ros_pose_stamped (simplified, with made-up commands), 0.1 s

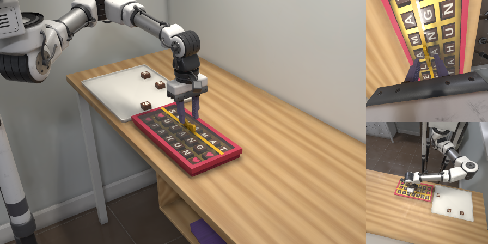R 638 -130 72, 0 -1 -100, -100 -2 0, 36. Base. Camera 62 -1114 706, 43 76 -50, 86 -51 -4
pose: {position: {x: 0.6378, y: -0.1300, z: 0.0719}, orientation: {x: 0.715, y: -0.699, z: 0.004, w: 0.001}}
gripper: {position: 0.0363}
base: {forward: 0.0000, left: 0.0000, turn_left: 0.000}

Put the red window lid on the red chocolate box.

pose: {position: {x: 0.6294, y: -0.1276, z: 0.1191}, orientation: {x: 0.715, y: -0.699, z: 0.003, w: 0.002}}
base: {forward: -0.0001, left: 0.0001, turn_left: 0.000}
